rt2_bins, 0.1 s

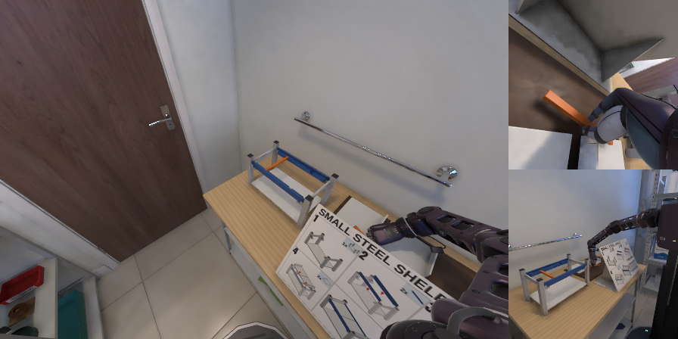R 333 -497 39, 26 0 -97, -5 100 -1, 2, tips 13 29 105, 13 50 106, 5 37 54, -8 34 49, -18 34 44. Base. Camera 132 -19 664, 73 -13 -67, -18 -98 0

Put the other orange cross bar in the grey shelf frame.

0 128 128 129 128 128 128 255 128 128 128 128 128 128 128 128 128 128 128 128 128 128 128 128 128 128
